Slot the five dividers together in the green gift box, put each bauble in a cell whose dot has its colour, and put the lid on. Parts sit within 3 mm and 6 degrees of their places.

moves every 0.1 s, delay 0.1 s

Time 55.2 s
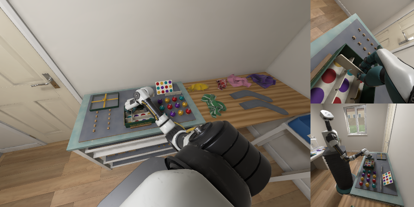C549 R456655368488598515403492477000t515541624i523554625m507554625r490543556l478542551e527622304 E458549

R500516499
R500517499
R500514499
R500511498
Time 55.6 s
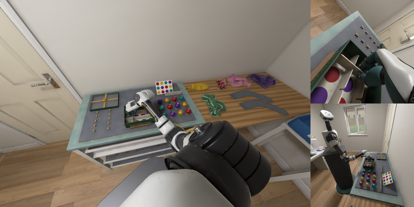C549 R456662368488598515403491477000t515541624i523554625m507554625r490543556l478542551e526623303 E458549

hold
R500501498
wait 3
R500500499t502513496i499494498m499493497
R500501499t501504499i500498499m500498499
Rt500499500i500501500m500501500
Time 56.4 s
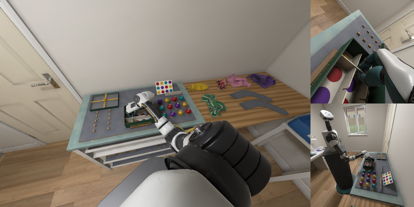C549 R456664368488598515403491477000t515541624i523554625m507554625r490543556l478542551e526623302 E458549

Rt500497500i500503500m500503500
R500501499t500495500i500505500m500505500
R499498499t500490500i500510500m500510500r500500503l501498502
R499486499t500492500i501506500m500507500r500499503l501497503
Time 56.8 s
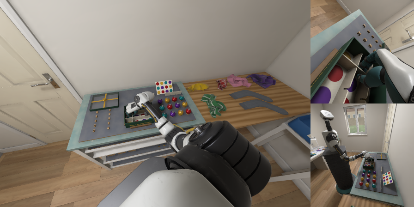C549 R456665368488598515403492477006t515537624i523558625m507558625r490543556l478542551e526623302 E458549

R500474500r500498507l500498505
R503464507500502500500r500499503
R506463514499505501500r500500502l500500502
R506472517499511501500r500500502l501500502
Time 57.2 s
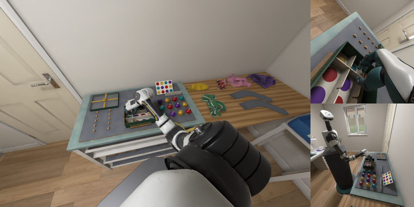C549 R457656370488598515403491478018t515530624i524563625m507564625r490541561l478539556e527622304 E458549

R506486514498516501500
R506495514498520501500
R507497518498521501500r500500502l500500502
R508497521498521502500
